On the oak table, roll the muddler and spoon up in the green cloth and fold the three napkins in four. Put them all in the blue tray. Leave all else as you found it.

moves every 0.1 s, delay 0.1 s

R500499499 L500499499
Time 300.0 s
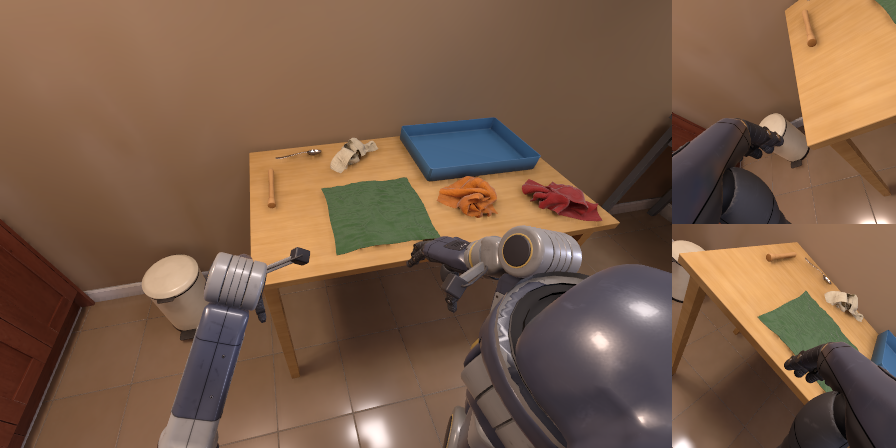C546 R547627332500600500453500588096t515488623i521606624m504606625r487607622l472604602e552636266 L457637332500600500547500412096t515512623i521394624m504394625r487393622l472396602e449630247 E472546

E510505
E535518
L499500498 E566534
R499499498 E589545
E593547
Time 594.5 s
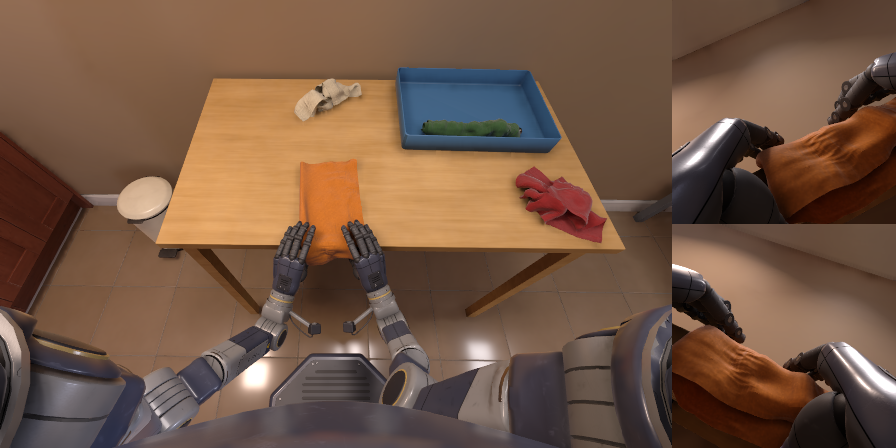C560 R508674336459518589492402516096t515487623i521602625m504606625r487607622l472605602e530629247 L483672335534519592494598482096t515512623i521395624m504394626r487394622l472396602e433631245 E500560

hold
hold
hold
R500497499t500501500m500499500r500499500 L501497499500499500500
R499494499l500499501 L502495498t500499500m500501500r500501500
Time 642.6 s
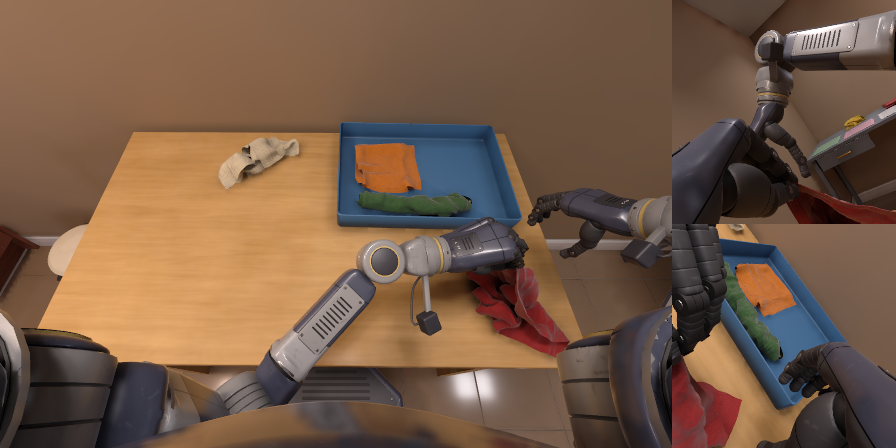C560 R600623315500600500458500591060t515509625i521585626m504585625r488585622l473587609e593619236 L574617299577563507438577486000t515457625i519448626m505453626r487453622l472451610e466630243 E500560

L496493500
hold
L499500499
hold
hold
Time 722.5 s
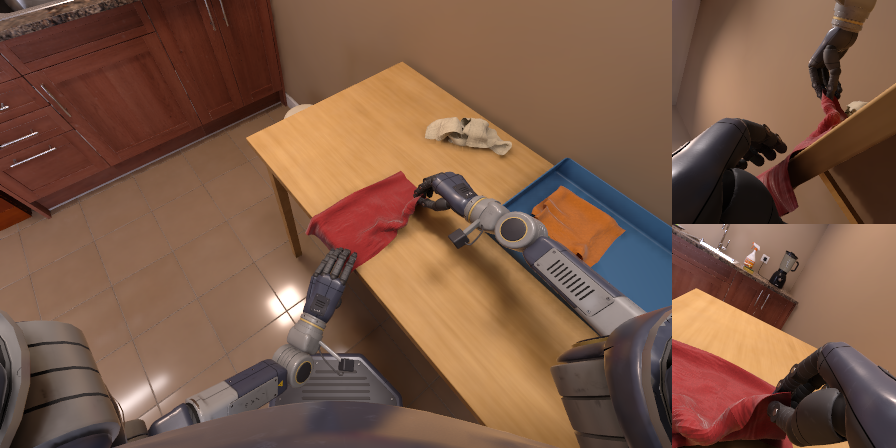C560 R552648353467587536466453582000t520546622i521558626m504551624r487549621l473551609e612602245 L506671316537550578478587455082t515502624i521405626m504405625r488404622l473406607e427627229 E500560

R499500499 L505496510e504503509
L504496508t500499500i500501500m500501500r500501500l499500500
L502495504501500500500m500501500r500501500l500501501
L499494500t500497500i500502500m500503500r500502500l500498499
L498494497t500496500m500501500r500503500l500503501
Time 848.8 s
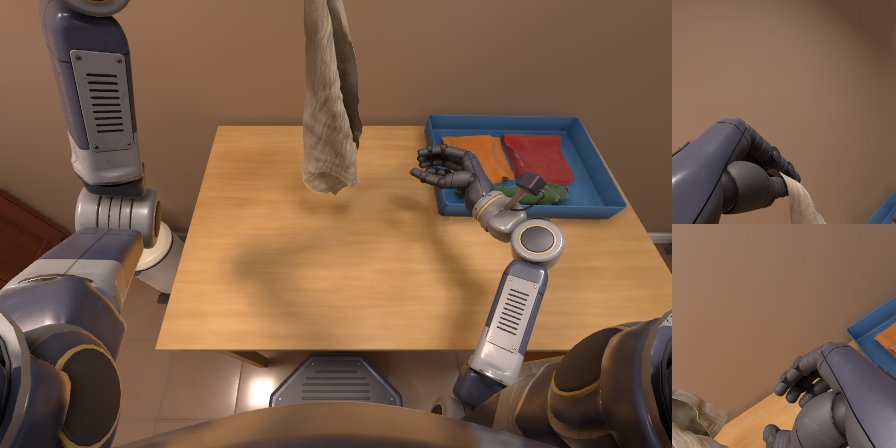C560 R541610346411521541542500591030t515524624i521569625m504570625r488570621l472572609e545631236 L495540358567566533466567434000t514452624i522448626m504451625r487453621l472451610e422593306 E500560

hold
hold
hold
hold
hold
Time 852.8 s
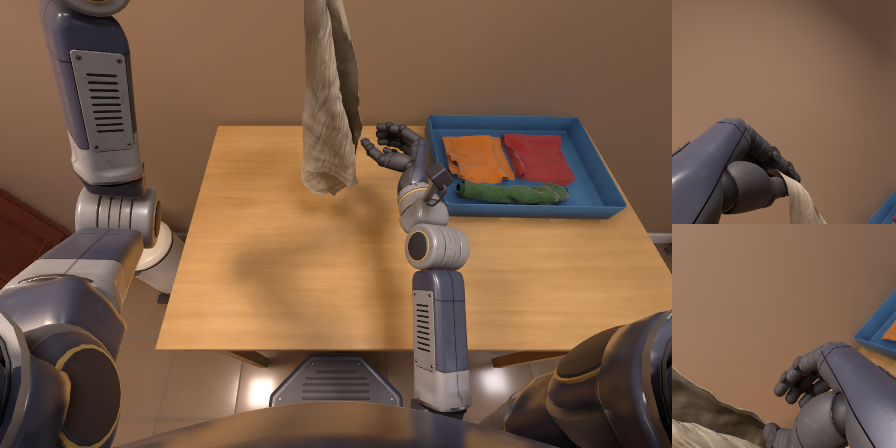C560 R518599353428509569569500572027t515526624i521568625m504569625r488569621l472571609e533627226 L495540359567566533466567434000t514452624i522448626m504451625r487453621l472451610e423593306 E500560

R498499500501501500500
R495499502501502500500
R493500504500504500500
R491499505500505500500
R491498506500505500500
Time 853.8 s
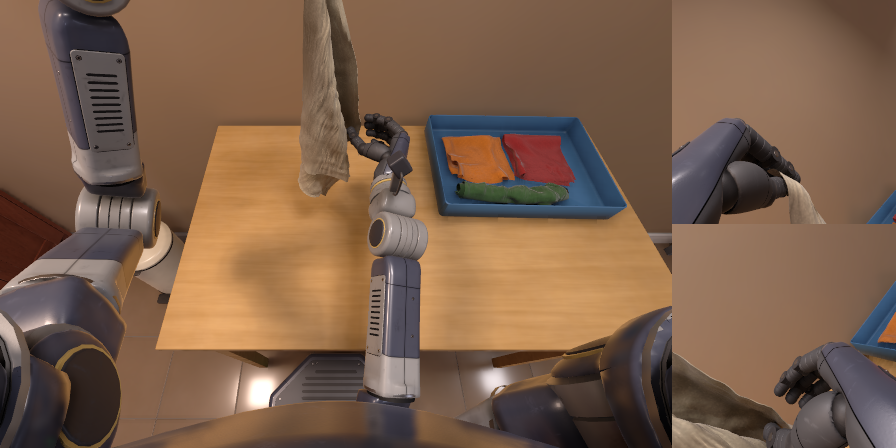C560 R512599359439509579579500561027t515526624i521568625m504569625r488569621l472571609e512618228 L495540359567566533466567434000t514452624i522448626m504451625r487453621l472451610e423593306 E500560

R497501504500506500500
R499501501501505500500
R500504499501504500500
R501507498500503501500
R502509497500503501500
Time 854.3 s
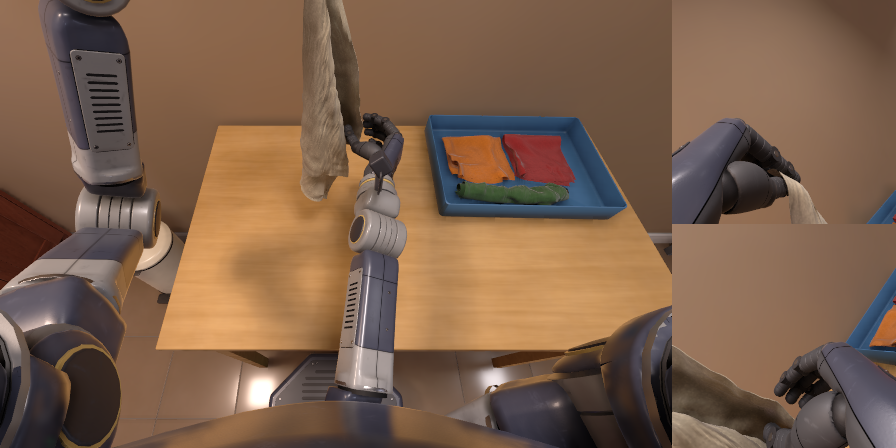C560 R511600361447509584584499554027t515526624i521568625m504569625r488569621l472571609e501609228 L495540358567566533466567434000t514452624i522448626m504451625r487453621l472451610e423593306 E500560

R501509496500502500500
R501507497
R501505498500501500500
R501503498
hold
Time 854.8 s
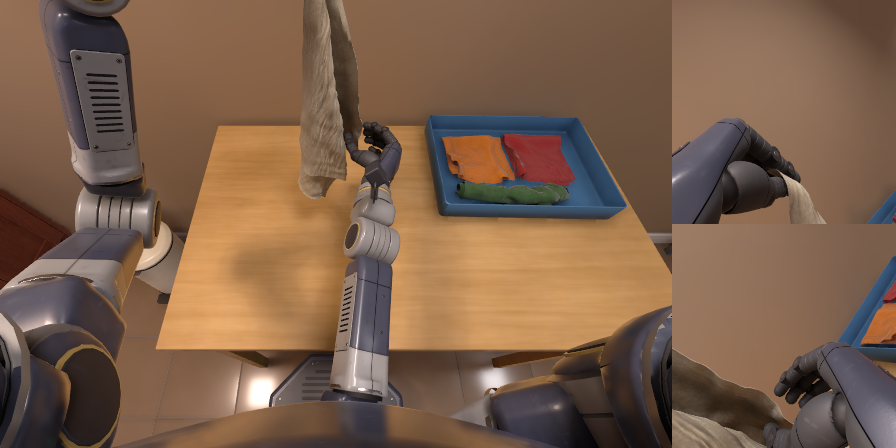C560 R512605360449509586586500551027t515526624i521568625m504569625r488569621l472571609e500607226 L495540359567566533466567434000t514452624i522448626m504451625r487453621l472451610e423593306 E500560

hold
hold
hold
hold
R502499499
R503499499
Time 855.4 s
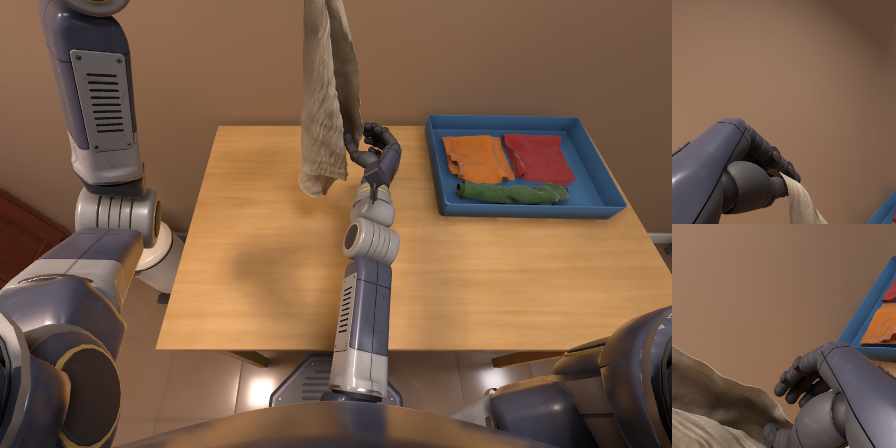C560 R512605360449509586586500551027t515526624i521568625m504569625r488569621l472571609e499607226 L495540359567566533466567434000t514452624i522448626m504451625r487453621l472451610e423593306 E500560

hold
hold
hold
hold
hold
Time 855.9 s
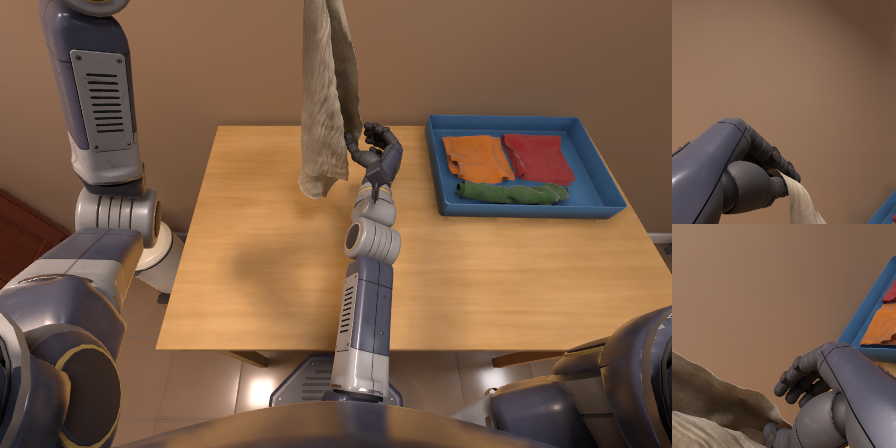C560 R512604360449509586586500551027t515526624i521568625m504569625r488569621l472571609e500607226 L495540359567566533466567434000t514452624i522448626m504451625r487453621l472451610e423593306 E500560

hold
R500500498t500499500r500496500l500497500
R500501498t500505499i500497499m500499500r500494500l500494500
R500501497t500502500i500497500m500497500r500498500l500497500
R500501496t500503500i500496500m500496500r500496500l500496500
R500501497t500502501m500496501l500497500
R501501498i500496500m500496500
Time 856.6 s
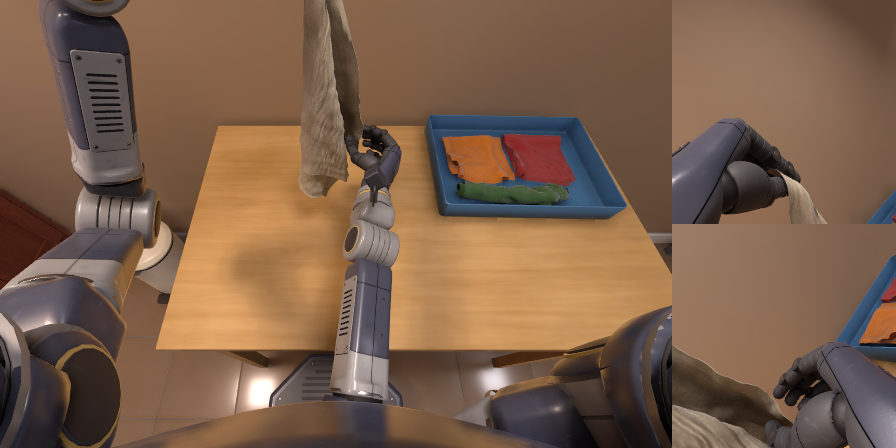C560 R511605359449509586586500551022t515528624i521565625m504565625r488564621l472566609e500607225 L495540359567566533466567434000t514452624i522448626m504451625r487453621l472451610e423593306 E500560

R501501498t500503500m500497500
Rt500507498i500496499m500498499r500495500l500496500
Rt500502500i500499500m500499500r500499500l501500500
Rt500506498i500497499m500498499r500496500l500496500
Rt500498501i500501501m500499500r500499500l500498500
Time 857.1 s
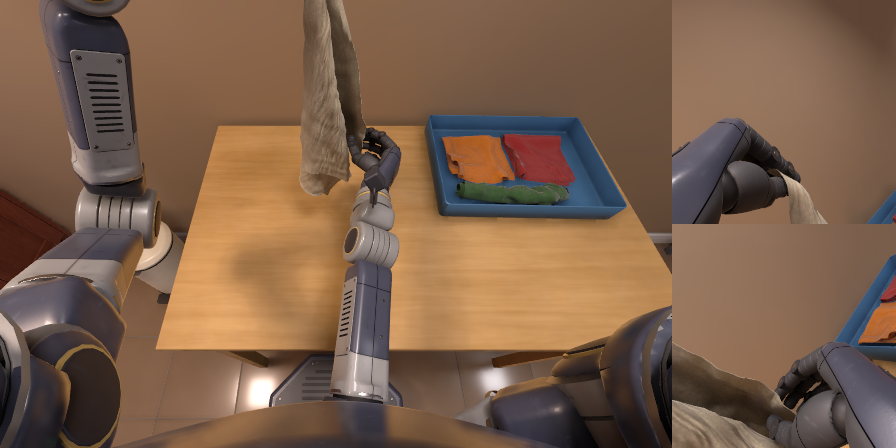C560 R511606359449509586586500551012t515534624i521561625m504562625r488560621l473562609e500607225 L495540359567566533466567434000t514452624i522448626m504451625r487453621l472451610e423593306 E500560

Rt500502501i500497501m500496501r500496500l500495500
Rm500496501r500495500l500495500
Rt500504500i500495500m500495500l500495500
Rt500505500i500493500m500494500r500495500l500495500
Rt500505500i500494500m500494500r500495500l500495500
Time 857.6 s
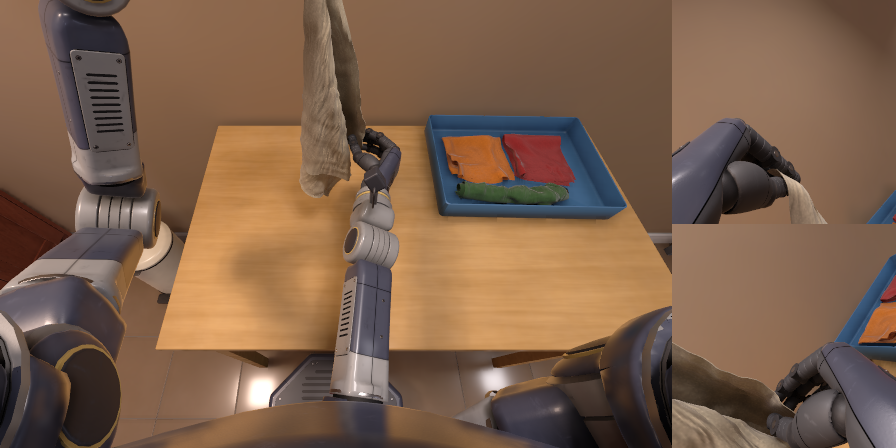C560 R511606359449509586586500551005t515536624i521557626m504556625r488554621l472555609e500607225 L495540359567566533466567434000t514452624i522448626m504451625r487453621l472451610e423593306 E500560

Rt500505500i500493499m500495500r500495500l500495500
Rt500505500i500493498m500494499r500495500l500496500
Rt500507499m500494499
Ri499496499m500498499
Rt502517494i499491497m500496498
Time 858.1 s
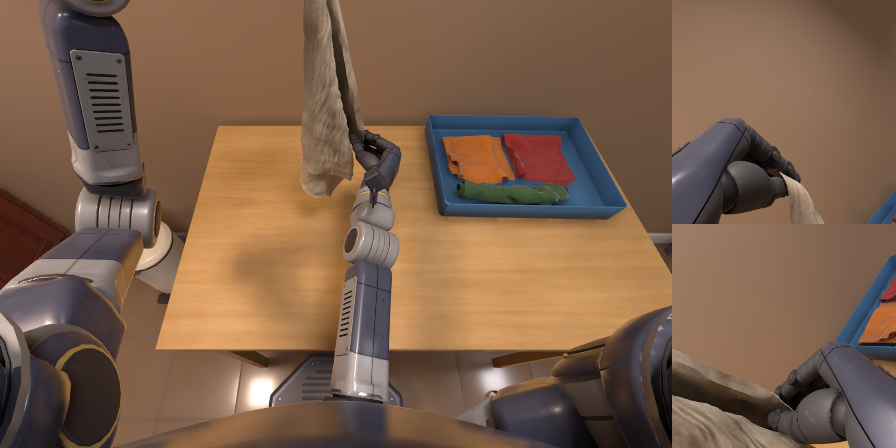C560 R511606359449509586586500551000t515539626i522552626m504550626r488547622l472549609e500607225 L495540359567566533466567434000t514452624i522448626m504451625r487453621l472451610e423593306 E500560

Rt503527488i498485494m501493496
Rt504532484i498481491m501491495
Ri497482492
Rt504531485
hold
hold
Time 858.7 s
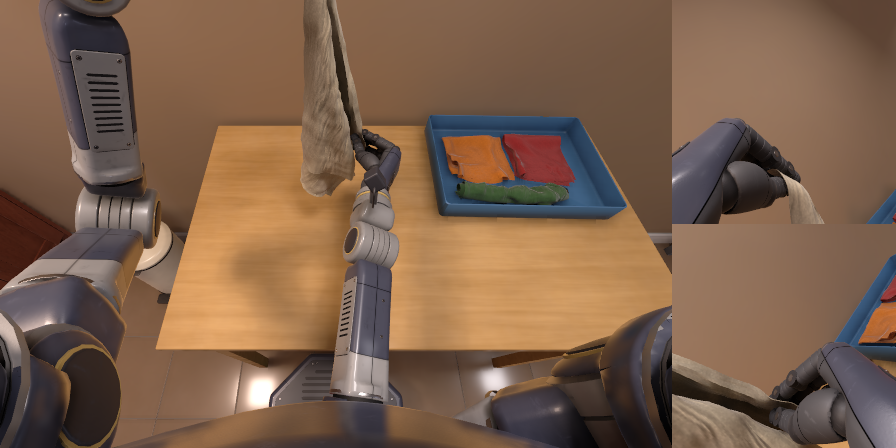C560 R511605359449509586586500551000t515542625i525550626m505550626r488547622l472549609e500607225 L495540359567566533466567434000t514452624i522448626m504451625r487453621l472451610e423593306 E500560

hold
Ri494484493
hold
hold
hold
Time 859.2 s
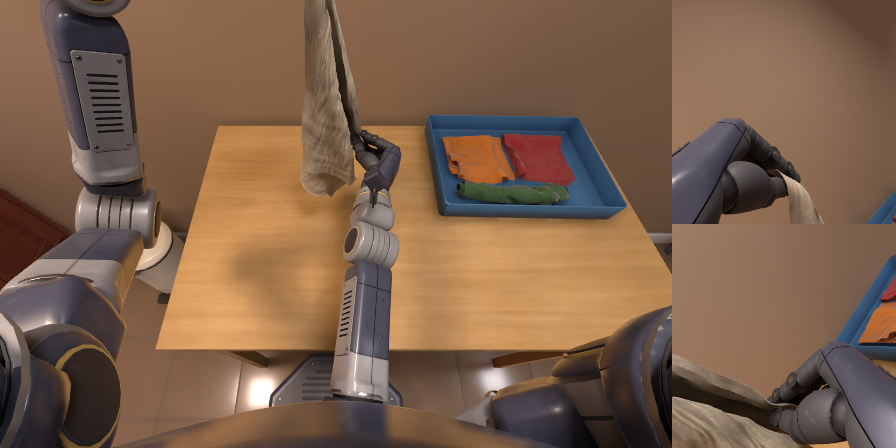C560 R511605359449509586586500551000t514541625i524550626m505550626r488547622l472549609e500607225 L495540359567566533466567434000t514452624i522448626m504451625r487453621l472451610e423593306 E500560

hold
hold
hold
hold
hold
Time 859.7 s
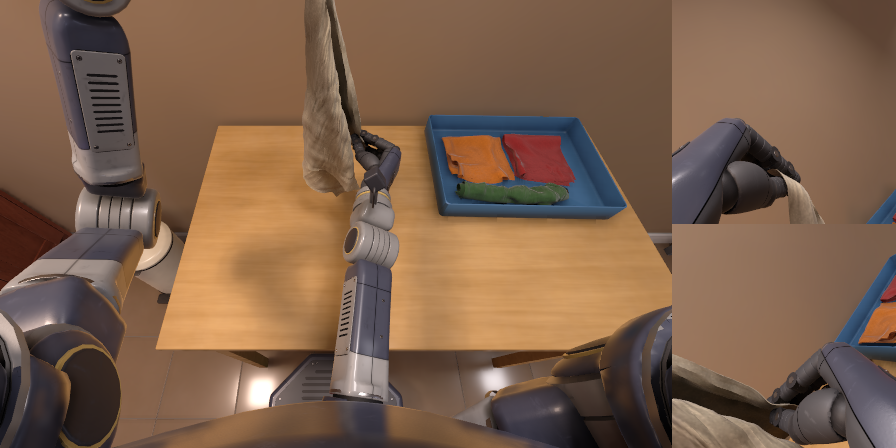C560 R511605359449509586586500551000t514541625i524550625m505550626r488547622l472549609e500607225 L495540359567566533466567434000t514452624i522448626m504451625r487453621l472451610e423593306 E500560

hold
hold
hold
hold
hold
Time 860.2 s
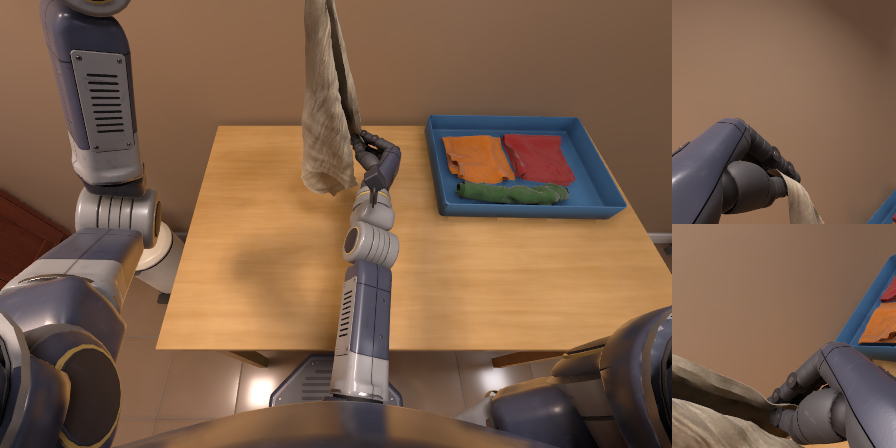C560 R511605359449509586586500551000t514541625i524550625m505550626r488547622l472549609e500607225 L495540359567566533466567434000t514452624i522448626m504451625r487453621l472451610e423593306 E500560

hold
hold
hold
hold
hold
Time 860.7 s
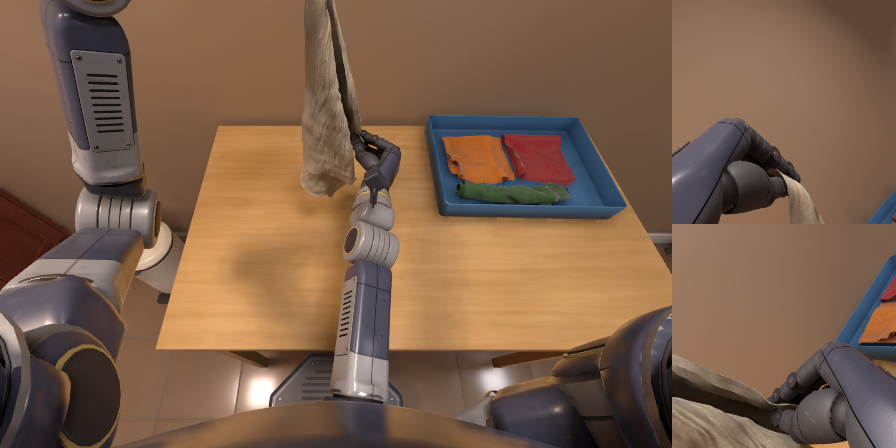C560 R511605359449509586586500551000t514541625i524550625m505550626r488547622l472549609e500607225 L495540359567566533466567434000t514452624i522448626m504451625r487453621l472451610e423593306 E500560

hold
hold
hold
hold
hold
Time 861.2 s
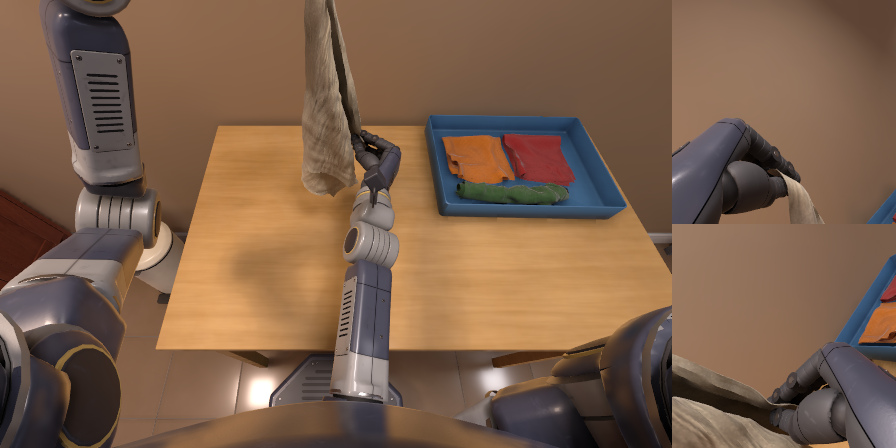C560 R511605359449509586586500551000t514541625i524550625m505550626r488547622l472549609e500607225 L495540359567566533466567434000t514452624i522448626m504451625r487453621l472451610e423593306 E500560

hold
hold
hold
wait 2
R503500499500499500500 L501499498500500501500
R506499499500497500500 L501500498500500502500
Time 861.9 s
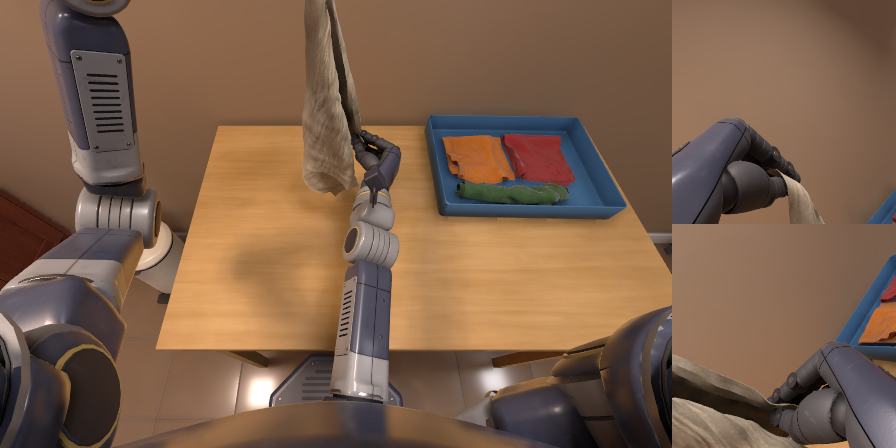C560 R511605359449509586586500551000t514541625i524550625m505550626r488547622l472549609e500607225 L495540359567566533466567434000t514452624i522448626m504451625r487453621l472451610e423593306 E500560

R508499499500495499500 L501500498501500503500
R509499499499494499500 L502500497501501503500
R511498499499493499500 L502501497500501504500
R512497500499492498500 L501501497500501505500
R513497500499491497500 L501501496501502505500
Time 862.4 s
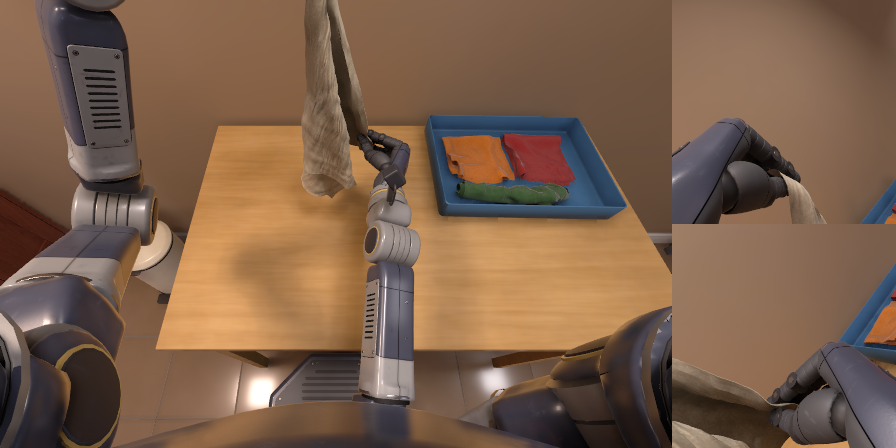C560 R515605359442511580581499559000t514542625i524550626m505550626r488547622l472549609e513618226 L495540358564570533461566435000t514452624i522448626m504451625r487453621l472451610e422592307 E500560

R513497499499491497500 L501502496501502506500
R514497499499490497500 L502502496502502506500
R514497500498490497500 L502501495502503506500
R514495500498490497500 L501502495501503507500
R513496500499490497500 L501502495502503507500
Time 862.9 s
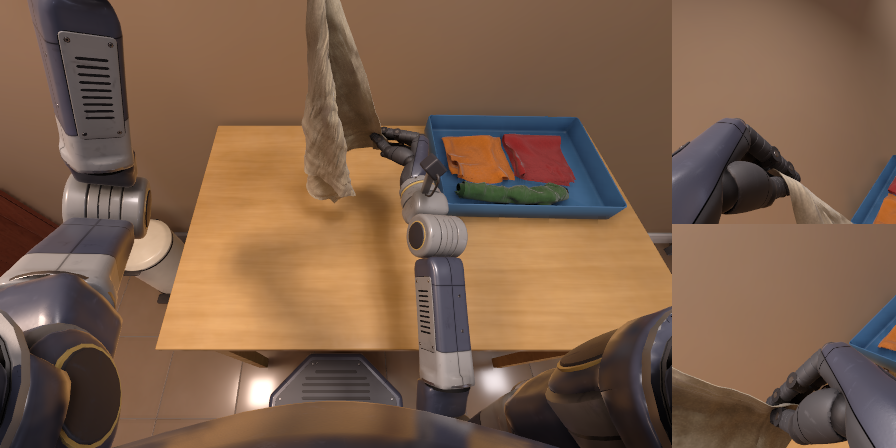C560 R522604359429516568569496573000t514542624i524550626m505551626r488547622l472549609e539630233 L495542356557576532452563439000t514452624i522448626m504451625r487453621l472451610e421588308 E500560

R512495499500491496500 L501502494502503506500
R512495499499491496500 L501502494502504506500
R513494500499491496500 L501502493502504507500
R514494500499491495500 L502503492502504508500
R514493499499491494500 L503503491503505508500
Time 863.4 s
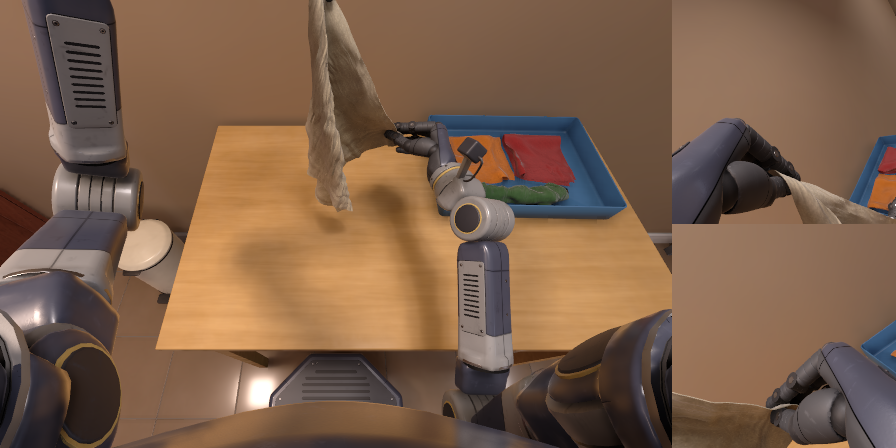C560 R528602359419523554554494584000t514542624i524550626m505551626r488547622l472549609e554632241 L495544354549581532440558444000t514452624i522448626m504451625r487453621l472451610e420585309 E500560

R514492499499491493500 L503503490503506508500
R514492500499491493500 L502502489504507508500
R513491500500491493500 L503503488504508509500
R513489499500491492500 L503503487504508509500e497491502
R514489499500491491500t505529486 L503503486505508509500e497491502
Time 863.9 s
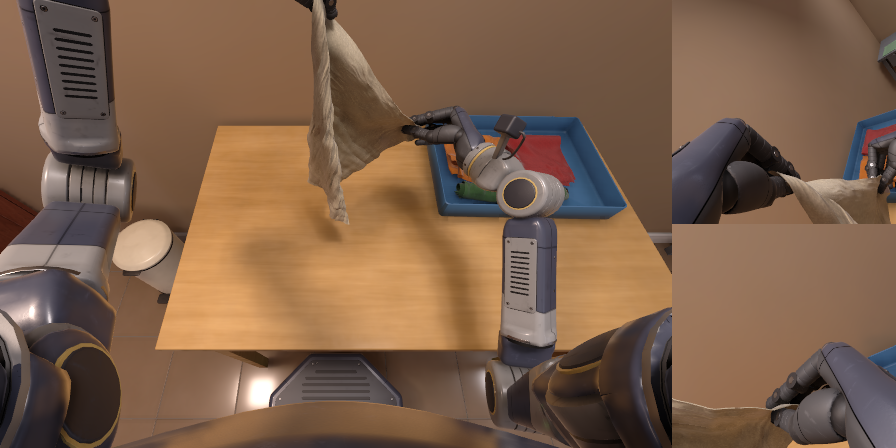C560 R535598358415535539537489592000t513542624i524550625m505551626r488547622l472549609e571630250 L496546349539586532425550456000t514451624i522448626m504451625r487453621l472451610e419581310 E500560

R513488499500491491500 L503503485505508509500e499493502
R513488499501491491500 L504504485505509509500e500494502
R512487499501491490500 L504504485506509508500
R511488499501491490500 L503504485506509508500
R510487499502491491500 L503504485506510508500
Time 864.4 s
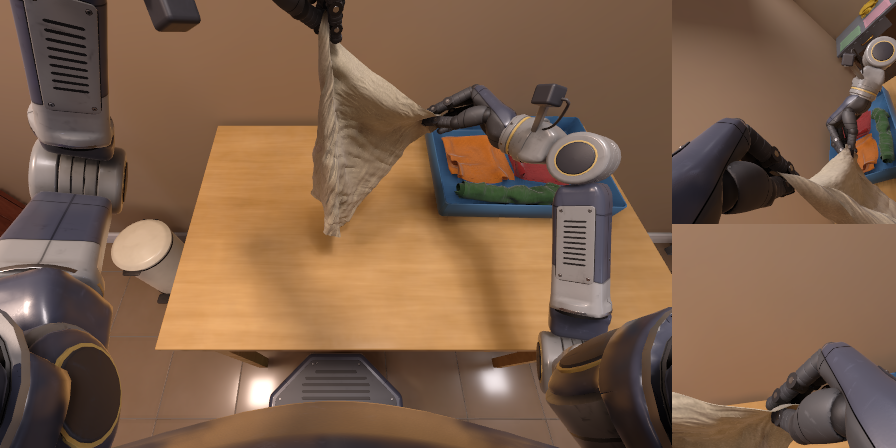C560 R543592358417550524518484597000t513543624i524549625m505551626r488547622l472549609e589621259 L497548342530589536412540474000t514451624i522448626m504451625r487453621l472451610e418577311 E500560

R510487499502492492500 L503505485506510507500
R509487499503492491500 L503505485506510506500
R508486499503491491500 L503505485506510506500
R508485499503491491500 L503506485507510506500
R508484499504491490500 L503507483507511506500
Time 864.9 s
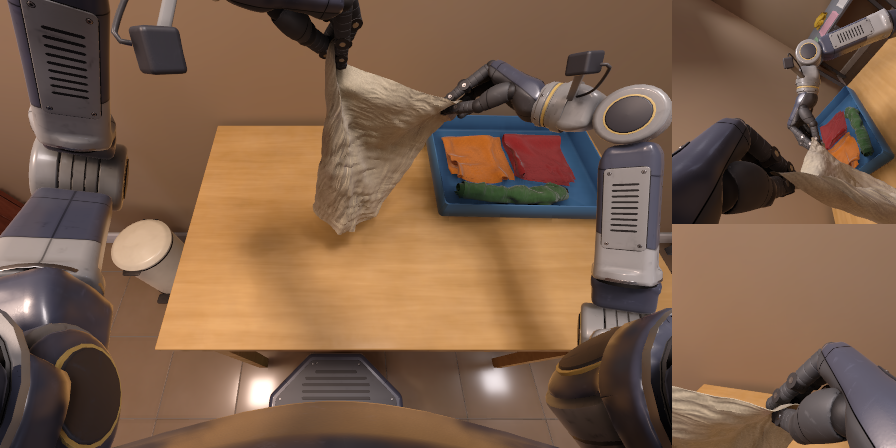C560 R549585358424563513498478598000t513543624i524549625m505552626r488547622l472549609e600611267 L499551334525588541404529496000t513451624i522448626m504451625r487453621l472451610e418576312 E500560

R508482498505490489500 L503508482507512506500
R508480497506490489500 L504508481508513506500
R507480497507491490500 L504508481508513506500
R507480498507491490500 L504508481508513505500
R507481498507491490500 L503509481507513504500
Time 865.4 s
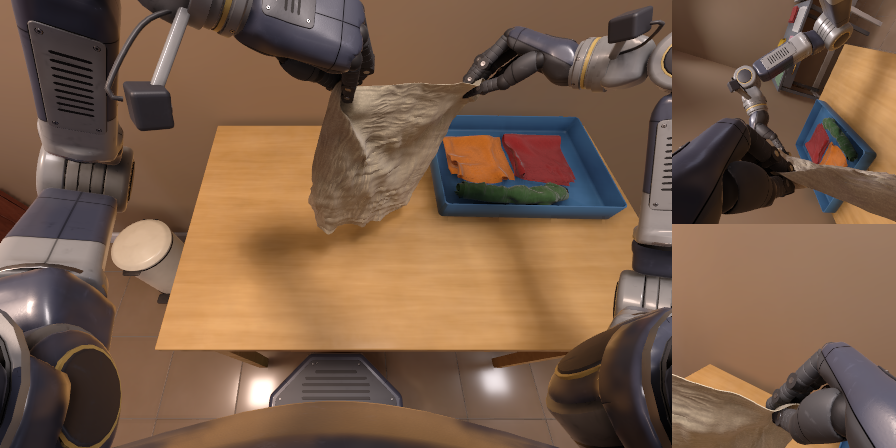C560 R554576357436577507475471592000t512543624i524549625m505552626r488547622l472549609e607599274 L502556325525584548404516522000t513451624i522448626m504451625r487453621l472451610e420577312 E500560

R507481498507492491500 L503509482507512504500
R506482498507493492500e507482507 L502507484507511504500
R506484498507494493500e506484505 L502506485506510503500
R506487498506495494500e504488504 L501506486505509503500
R506489499505496496500 L500505488504508502500
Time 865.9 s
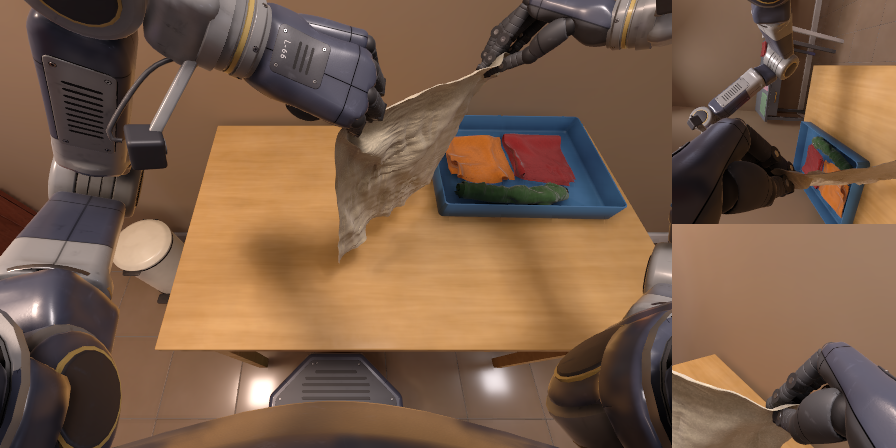C560 R558567356449585509456465583000t512543624i524549625m505552626r488547622l472549609e611588279 L505560317531579553411505544000t513451624i522447626m504450626r487453621l472451610e421580312 E500560

R505492500504497497500 L499503491503505501500
R504495500 L499501493502503501500
R503497500501500499500
L497500497
hold
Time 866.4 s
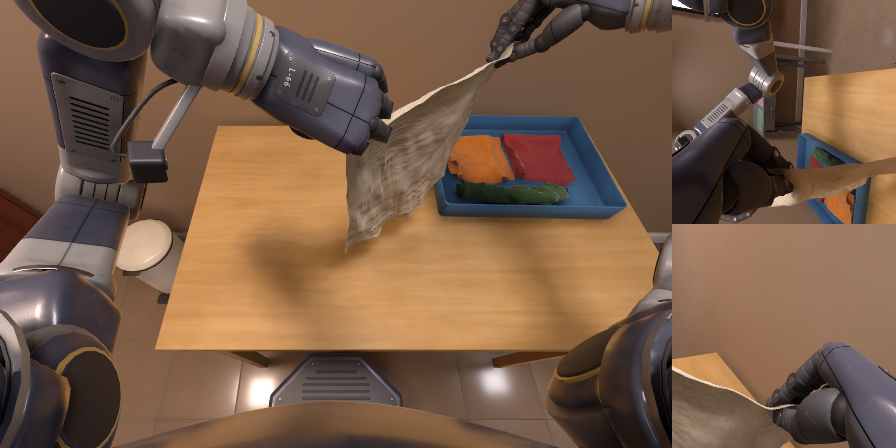C560 R559563355453587511450463578000t512543624i524549625m505552626r488547622l472549609e612585280 L506562314535576555415501553000t513450623i522448626m504449626r487453621l472451610e422581312 E500560

hold
hold
hold
hold
hold
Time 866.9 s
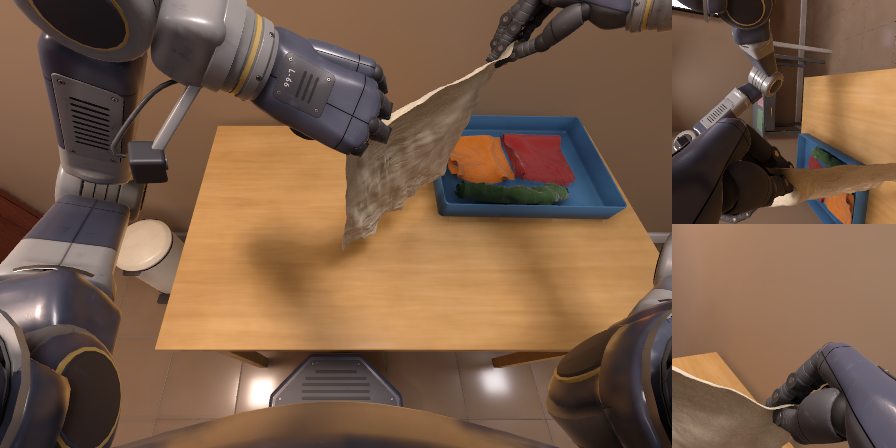C560 R559563355453588511450463578000t512543624i524549625m505552626r488547622l472549609e612585280 L506562314535576555415501553000t513450623i522448626m504449626r487453621l472451610e422581312 E500560

hold
hold
hold
hold
hold
hold
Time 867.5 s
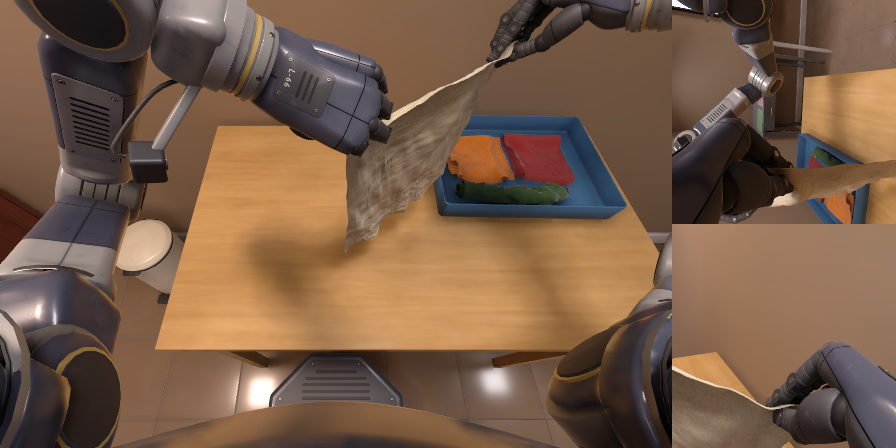C560 R559563355453588511450463578000t512543624i524549625m505552626r488547622l472549609e612585280 L506562314535576555415501553000t513450623i522448626m504449626r487453621l472451610e422581312 E500560

hold
hold
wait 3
B499498503
B495493510
B490486520
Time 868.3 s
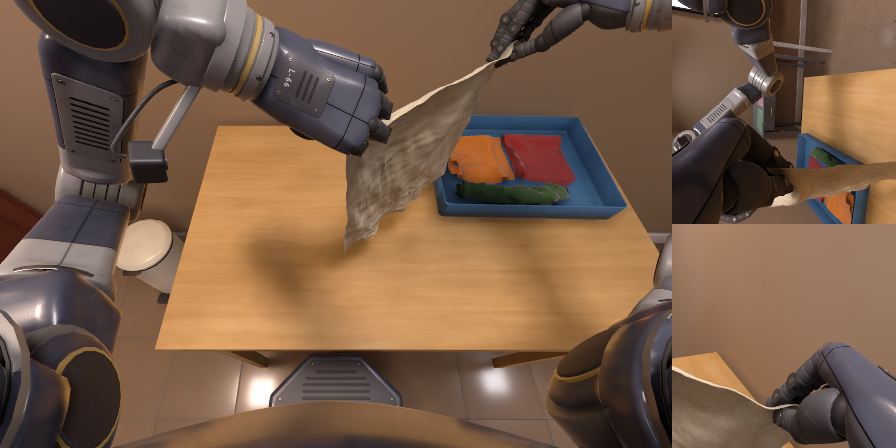C560 R559563355453588511450463578000t512543624i524549625m505552626r488547622l472549609e612585280 L506562314535576555415501553000t513450623i522448626m504449626r487453621l472451610e422581311 E500560

B485478530
B481472540
B477466548
B474461556
B471456563
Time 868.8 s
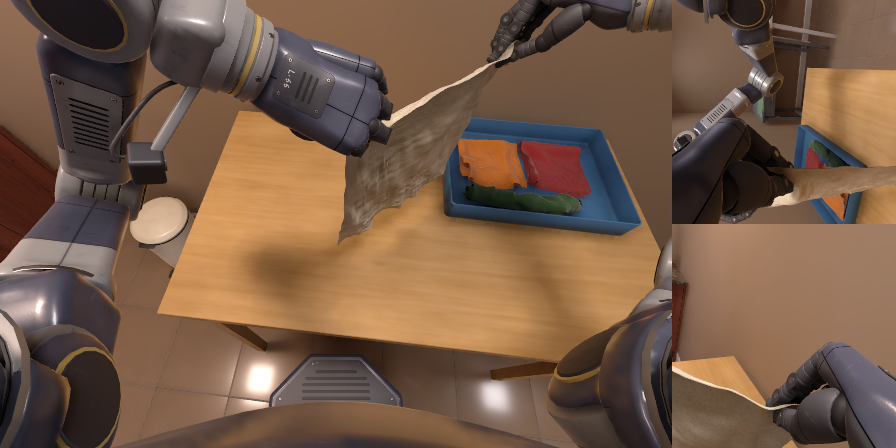C560 R559563355453588511450463578000t512543624i524549625m505552626r488547622l472549609e613585280 L506562313535576555415501553000t513450623i522447626m504449626r487453621l472451610e423581311 E500560

B469452568
B467449572
B466447575
B466445577
B466444578
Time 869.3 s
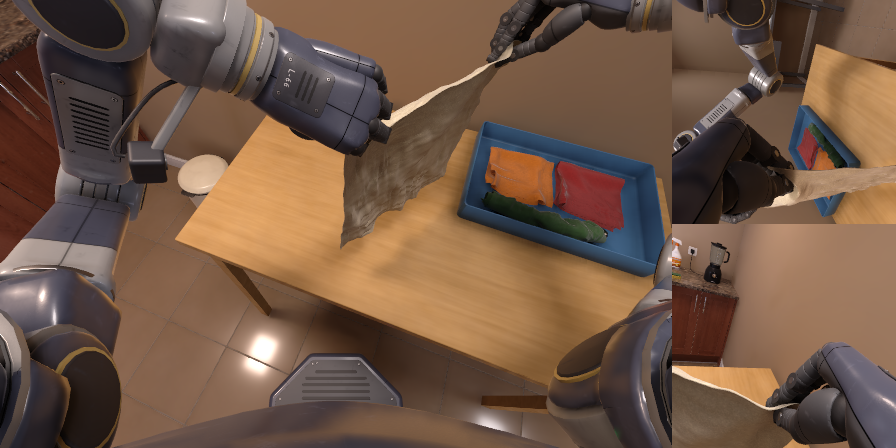C560 R559563355453588511450463578000t511544624i524549625m505553626r488547622l472549609e612585280 L506562314535576555415501553000t513450623i522447626m504450626r487453621l472451610e423581312 E500560

B466445577
B466448574
B468451571
B470454566
B473458560
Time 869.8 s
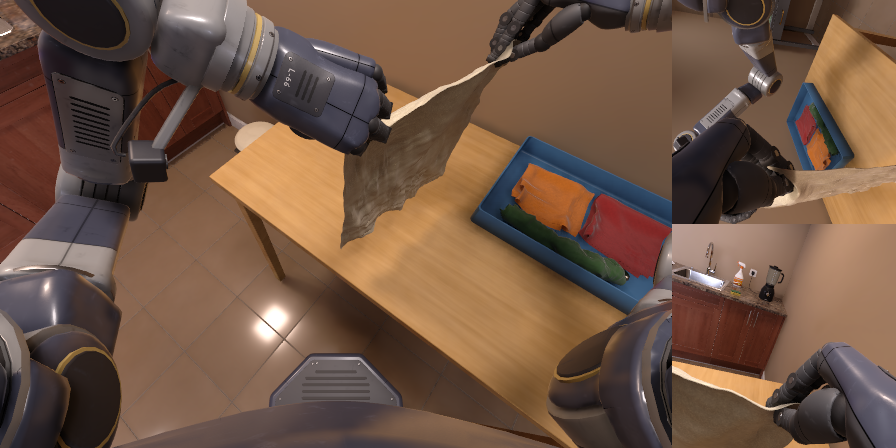C560 R559563356453587511450463578000t511544624i524549625m505553627r488547622l472549609e612585281 L506562314535576555415500553000t513450623i522447627m504450626r487453621l472451610e422581312 E500560

B475463553
B479468545
B483475536
B487482527
B492489517
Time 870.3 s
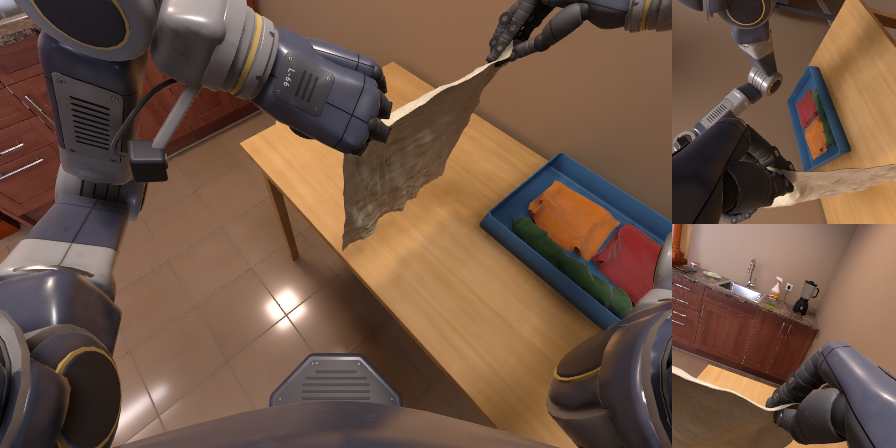C560 R559563356453587511450463578000t511544624i524549625m505553627r488547622l472549609e611585281 L505562314534576555415500553000t513450623i523447627m504450626r487453621l472451610e421581312 E500560

B497495507
hold
hold
hold
hold
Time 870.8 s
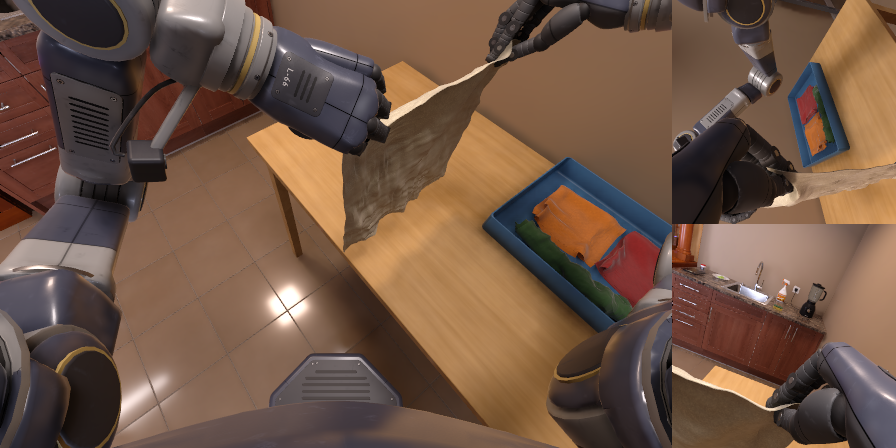C560 R559563356453588511450463578000t511544624i524549625m505553627r488547622l472549609e612585280 L505562314535576555415501553000t513450623i523447627m504450626r487453621l472451610e422581311 E500560

hold
hold
hold
hold
R499499499500500500500 L499500499500500500500
